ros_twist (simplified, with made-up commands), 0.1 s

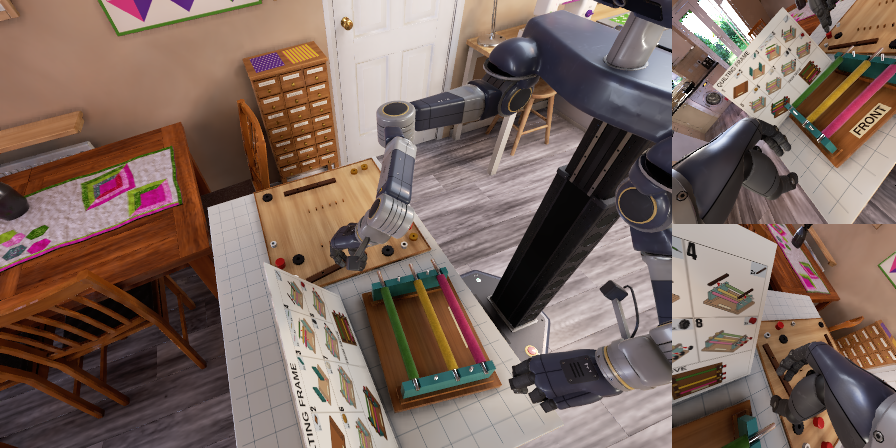R 590 -15 1031, -8 5 -100, 61 -79 -9, 29, tips 15 24 124, 24 69 125, 6 69 125, -10 40 66, -22 39 60. L 383 361 1051, 0 0 -100, -94 34 0, 32, tips 15 -23 124, 23 -70 125, 6 -70 125, -10 -40 66, -22 -39 60. Base. Camera 710 421 1715, -14 -64 -76, -94 33 -10

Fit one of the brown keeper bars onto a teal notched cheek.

right_twist: {linear: {x: 0.033, y: -0.168, z: -0.052}, angular: {x: -0.08, y: -0.01, z: -0.67}}
right_gripper: {position: 0.029}
right_thumb: {thumb_x: 0.000, thumb_y: 0.000, thumb_z: 0.000}
right_index: {index_x: 0.000, index_y: 0.000, index_z: 0.000}
right_middle: {middle_x: 0.000, middle_y: 0.000, middle_z: 0.000}
right_ring: {ring_x: 0.000, ring_y: 0.000, ring_z: 0.000}
right_little: {little_x: 0.000, little_y: 0.000, little_z: 0.000}
left_twist: {linear: {x: 0.000, y: 0.000, z: 0.000}, angular: {x: 0.00, y: 0.00, z: 0.00}}
left_gripper: {position: 0.032}
left_thumb: {thumb_x: 0.000, thumb_y: 0.000, thumb_z: 0.000}
left_index: {index_x: 0.000, index_y: 0.000, index_z: 0.000}
left_middle: {middle_x: 0.000, middle_y: 0.000, middle_z: 0.000}
left_ring: {ring_x: 0.000, ring_y: 0.000, ring_z: 0.000}
left_little: {little_x: 0.000, little_y: 0.000, little_z: 0.000}
cmd_vel: {linear: {x: 0.000, y: 0.000}, angular: {z: 0.00}}
